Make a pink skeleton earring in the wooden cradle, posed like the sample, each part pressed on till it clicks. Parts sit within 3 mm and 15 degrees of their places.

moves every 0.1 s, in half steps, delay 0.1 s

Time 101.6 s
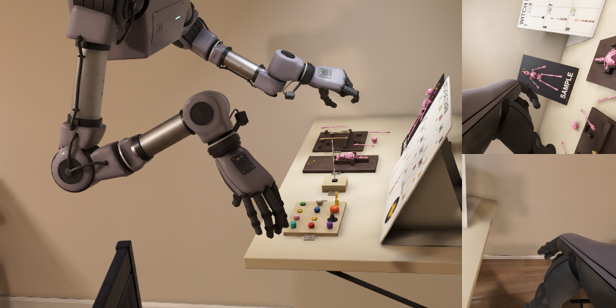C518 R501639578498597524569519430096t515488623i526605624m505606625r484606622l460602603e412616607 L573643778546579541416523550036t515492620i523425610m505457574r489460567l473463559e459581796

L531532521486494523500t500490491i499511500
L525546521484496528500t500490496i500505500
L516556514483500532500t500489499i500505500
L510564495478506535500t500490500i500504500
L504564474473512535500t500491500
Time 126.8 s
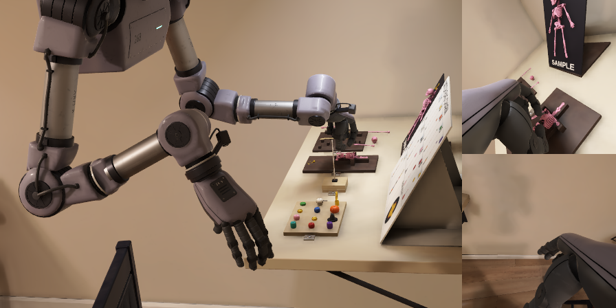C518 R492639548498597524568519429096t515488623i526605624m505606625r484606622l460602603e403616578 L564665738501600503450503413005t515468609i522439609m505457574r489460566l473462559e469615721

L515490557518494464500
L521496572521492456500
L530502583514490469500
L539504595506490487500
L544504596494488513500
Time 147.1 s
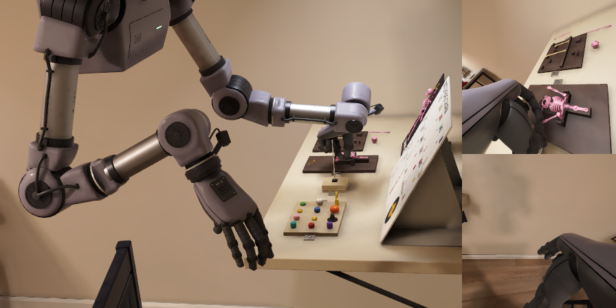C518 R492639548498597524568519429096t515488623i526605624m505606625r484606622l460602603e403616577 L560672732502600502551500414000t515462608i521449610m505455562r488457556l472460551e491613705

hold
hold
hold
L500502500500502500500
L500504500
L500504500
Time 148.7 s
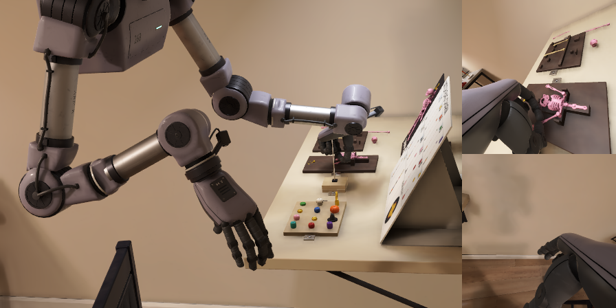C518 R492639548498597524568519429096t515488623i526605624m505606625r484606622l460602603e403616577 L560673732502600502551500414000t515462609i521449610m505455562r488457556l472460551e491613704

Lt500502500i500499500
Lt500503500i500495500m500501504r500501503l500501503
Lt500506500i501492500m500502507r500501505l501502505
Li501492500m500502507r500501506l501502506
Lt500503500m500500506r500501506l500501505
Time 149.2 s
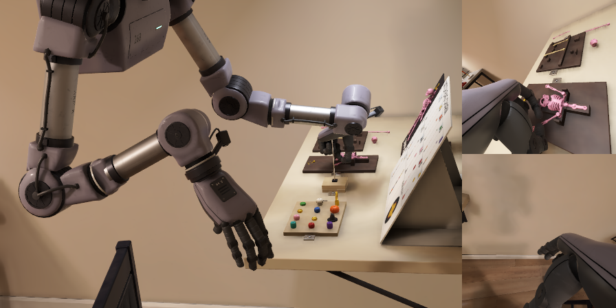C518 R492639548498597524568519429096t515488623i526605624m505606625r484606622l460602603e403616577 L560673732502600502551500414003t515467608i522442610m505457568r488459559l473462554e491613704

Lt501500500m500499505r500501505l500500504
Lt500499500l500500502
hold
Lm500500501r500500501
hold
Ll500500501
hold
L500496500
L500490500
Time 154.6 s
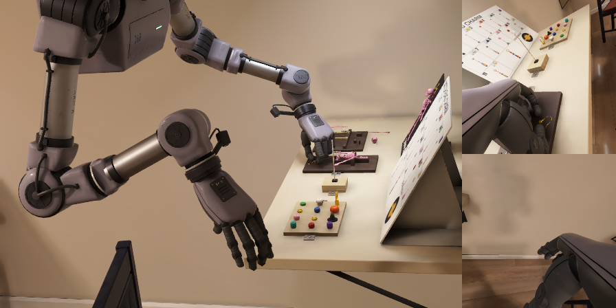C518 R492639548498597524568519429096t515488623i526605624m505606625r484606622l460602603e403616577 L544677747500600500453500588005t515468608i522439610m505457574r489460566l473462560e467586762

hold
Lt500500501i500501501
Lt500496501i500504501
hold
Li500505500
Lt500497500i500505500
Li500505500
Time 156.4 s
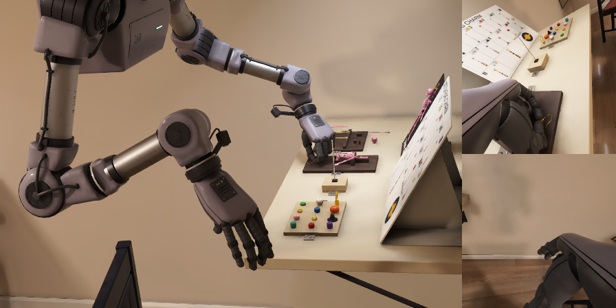C518 R492639548498597524568519429096t515488623i526605624m505606625r484606622l460602603e403616577 L544678747500600500453500588000t515462607i521448609m505456568r489460560l473462555e467587761

L498490499
L500486500
L500482500t501498499i500502499m500499500r500499500l500499499
L500480500t501498500i500501500m500499501r500500501l500500501
L499480502m500500502
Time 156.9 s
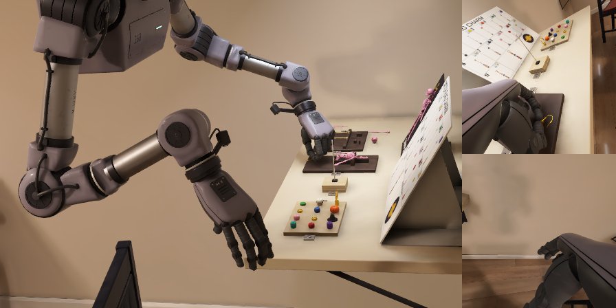C518 R492639548498597524568519429096t515488623i526605624m505606625r484606622l460602603e403616577 L544675747500600500453500588000t515462608i521448609m505456565r488458558l473461553e467584764

L500486500i500502500m500500502r500500502
Lr500500501
Li500503499m500500501r500500501
Lt501497499
L502498501l500500501
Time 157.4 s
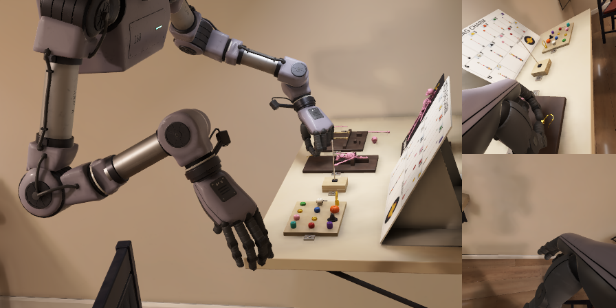C518 R492639548498597524568519429096t515488623i526605624m505606625r484606622l460602603e403616577 L544672747500600500453500588000t516462608i521448610m505456567r488458560l473461554e467581766

L504482501501496498500
L506466500501490498500
L508462501504480495500
L511466497505472491500
L512472495504470489500
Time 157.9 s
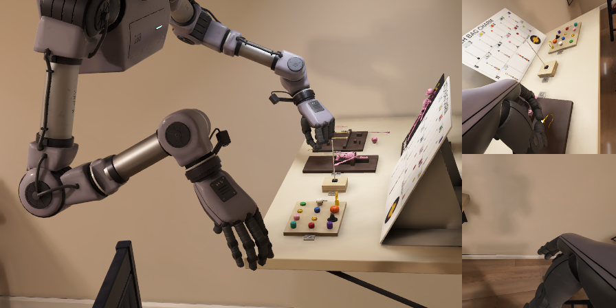C518 R492639548498597524568519430096t515488623i526605624m505606625r484606622l460602603e403616577 L545666748502600501446500584000t516462609i521448610m505456567r488459560l473461555e466572771

L514480496504470487500
L514488496502470486500
L512492495502470486500t501496498i500504498l500500499
L512494495503472484500t501495498m500500499r500500499
L512496495501472484500t501495497m500500498r500500498l500500498
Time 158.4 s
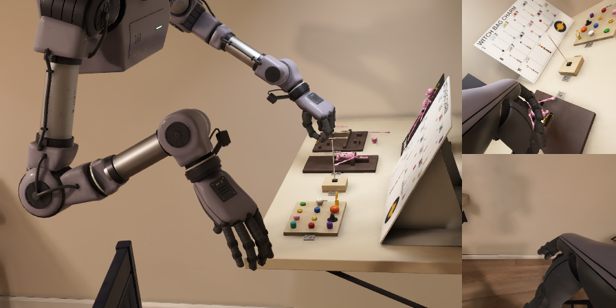C518 R492639548498597524568519429096t515488623i526605624m505606625r484606622l460602603e403616577 L549661747512599507424504565000t516462609i521448610m505456567r488459560l473461555e461567774

L514498496501470484500
L515498499501468484500m500500498r500499498
L515500499499468485500l500499499
L515500499497466484500
L516500497496466486500
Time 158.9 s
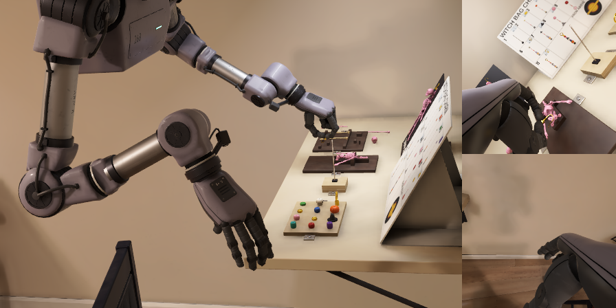C518 R492639548498597524568519429096t515488623i526605624m505606625r484606622l460602603e403616577 L553659746523597512411516542000t516462609i521448610m505456565r488458557l472461553e450580766

L518500495494466485500
L520498496494466487500
L518498495493466489500
L518500497490466491500
L518500497488466492500
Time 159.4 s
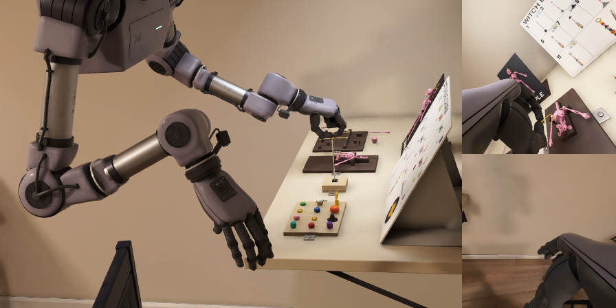C518 R492639548498597524568519429096t515488623i526605624m505606625r484606622l460602603e403616578 L558659745529594515405528511000t516462609i521448610m505456565r488458557l472460552e447592757

L520500498489466496500
L520502498487466500500
L520502498487466502500
L520502498485468506500
L520502498485468508500
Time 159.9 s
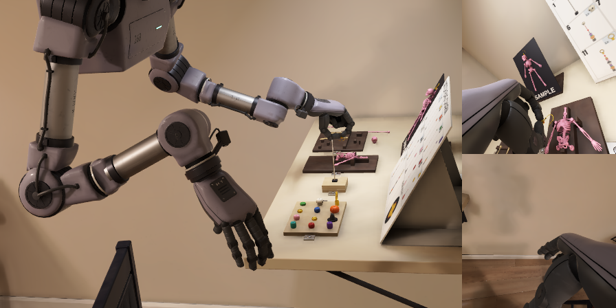C518 R492639548498597524568519429096t515488623i526605624m505606625r484606622l460602603e403616578 L563659745527595513408530476000t516462609i521448610m505456565r488458557l472460552e449602747

L520502498486468510500
L518502497486470512500
L517502499487470515500
L518504502486470517500
L519506500487472519500
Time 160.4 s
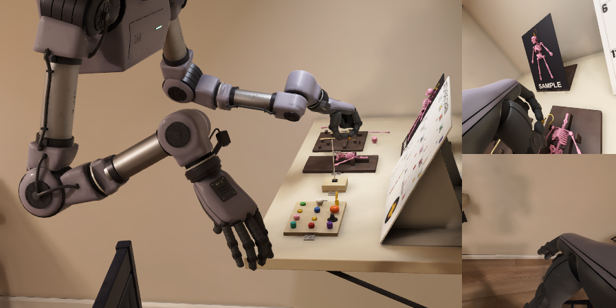C518 R492639548498597524568519429096t515488623i526605624m505606625r484606622l460602603e403616578 L568660744515599505417515446000t516462609i521448610m505456565r488458557l472460552e459608739

L519504500489472522500
L517504499489474522500
L518508497489472522500
L518512497491472520500
L519514500493472521500
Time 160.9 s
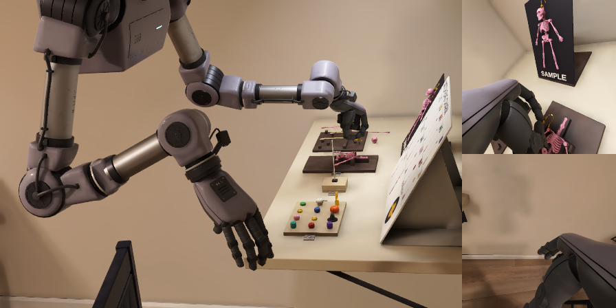C518 R492639548498597524568519429096t515488623i526605624m505606625r484606622l460602603e403616578 L572662743496600494433493426000t516462609i521448610m505456565r488458557l472460552e475610731

L516518501493472521500
L515520499496476518500
L513524498499480515500
L509526499499484510500
L506524500500490506500
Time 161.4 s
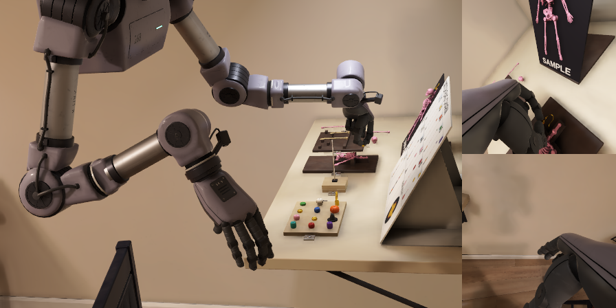C518 R492639548498597524568519429096t515488623i526605624m505606625r484606622l460602603e403616578 L576667743481597486456479413000t516462609i521448610m505456565r488458557l472460552e492608721

L502516501
hold
hold
hold
L501500490502498501500
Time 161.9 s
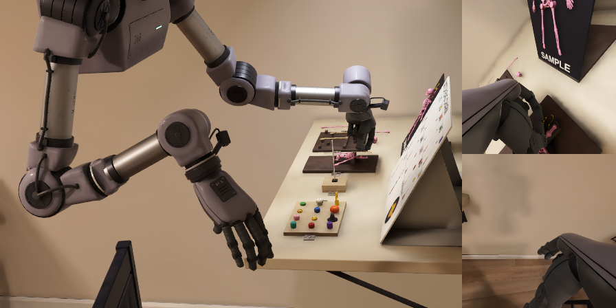C518 R492639548498597524568519429096t515488623i526605624m505606625r484606622l460602603e403616577 L576671743479597485460477411000t516462609i521448610m505456565r488458557l472460552e495607718

L502500480504498501500
L503504478504498499500
L502506486504500499500
L500506494
L501506498
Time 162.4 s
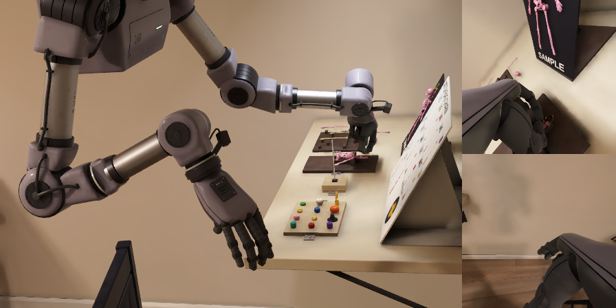C518 R492639548498597524568519429096t515488623i526605624m505606625r484606622l460602603e403616577 L577671739479597488461480410000t516462608i521448610m505456565r488458557l472460552e496608714

hold
hold
hold
L498500499
L499500497
hold
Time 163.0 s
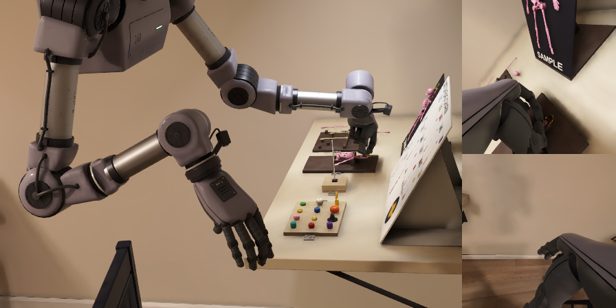C518 R492639548498597524568519429096t515488623i526605624m505606625r484606622l460602603e403616577 L577672739479597488461480410000t516462608i521448610m505456565r488458557l472460552e496608714

hold
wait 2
L500502500
L500502500498500499500
L502502501
L501502503
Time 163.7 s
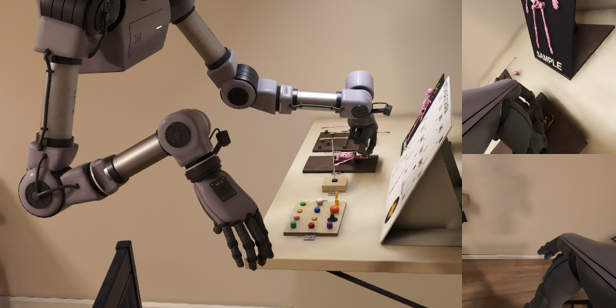C518 R492639548498597524568519429096t515488623i526605624m505606625r484606622l460602603e403616577 L577672739479597487461480410000t516462608i521448610m505456565r488458557l472460552e496608714

L500502500
L498504499
hold
hold
hold
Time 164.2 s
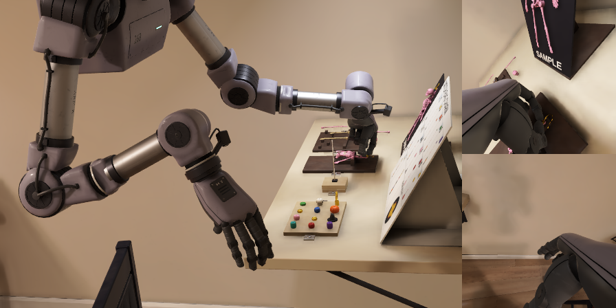C518 R492639548498597524568519429096t515488623i526605624m505606625r484606622l460602603e403616577 L577673739479597487461480410000t516462608i521448610m505456565r488458557l472460552e496608714

Lt501496498
Lt500498499i500502499
Lt500501500i500499500
hold
Lt500501500
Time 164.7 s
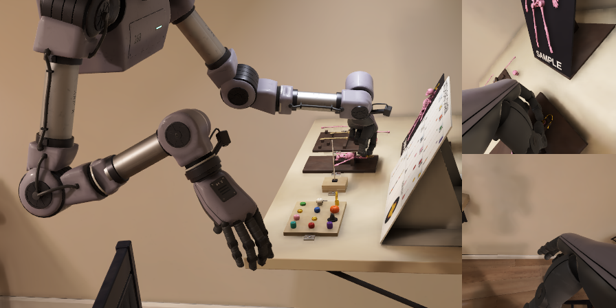C518 R492639548498597524568519429096t515488623i526605624m505606625r484606622l460602603e403616577 L577673739479597487461480410000t515463609i521448610m505456565r488458557l472460552e496608714

Lt500502500i500498500
Lt500504500i500494500m500501504r500501503l500501503
Lt500506500i501492500m500500506r500501505l500501504
Lt500504500m500500506r500501505l500501504
Lt500501500m500500505r500501505l500501504
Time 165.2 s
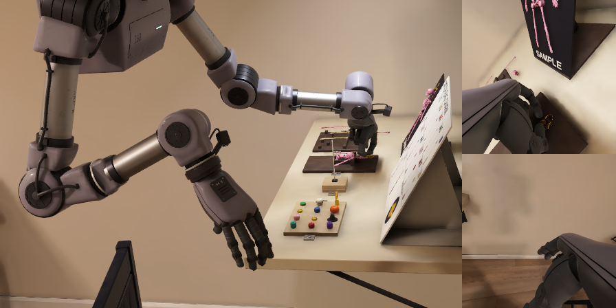C518 R492639548498597524568519429096t515488623i526605624m505606625r484606622l460602603e403616577 L577673739479597487461480410004t515468609i522441610m505457569r488459561l473461555e496608714

Lm500500504r500501504
Ll500501502
hold
hold
L500494500
L500488500
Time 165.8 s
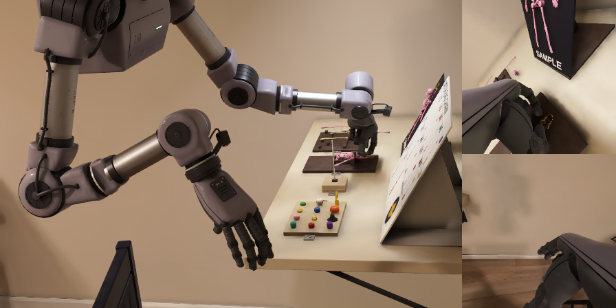C518 R492639548498597524568519429096t515488623i526605624m505606625r484606622l460602603e403616577 L577673739479597487461480410005t515468609i522439610m505456574r489460566l473463559e496608714

L500482500
L500478500
L500474500
L500472500
L502480501
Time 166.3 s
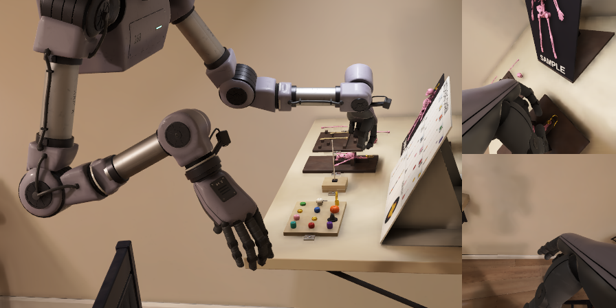C518 R492639548498597524568519429096t515488623i526605624m505606625r484606622l460602603e403616577 L577667738479597487461480410005t515468609i522439610m505456574r489460566l473463559e495608715

hold
L500500500
hold
B500501500
B503509500
B508523501
B513537501
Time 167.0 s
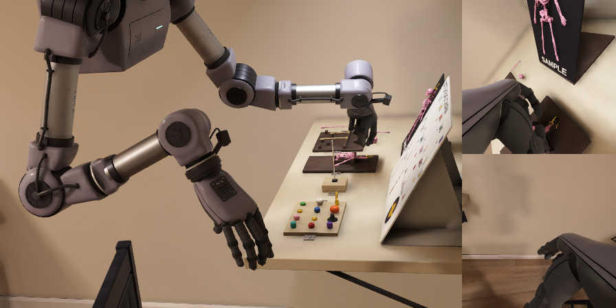C518 R492639548498597524568519429096t515488623i526605624m505606625r484606622l460602603e404616579 L577666739479597487461479410005t515468609i522439610m505456574r489460566l473463559e496608717

B516546501
B517550501
B516547501
B514541501
B510528501
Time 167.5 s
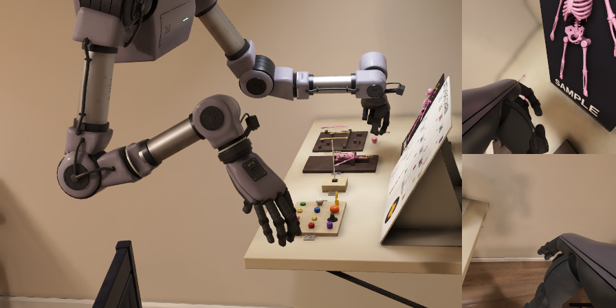C518 R507639570498597524569519430096t515488623i526605624m505606625r484606622l460602603e418616599 L591665761479597487461480410005t515468609i522439610m505456574r489460566l473463559e510608738

B504512500
hold
hold
hold
hold
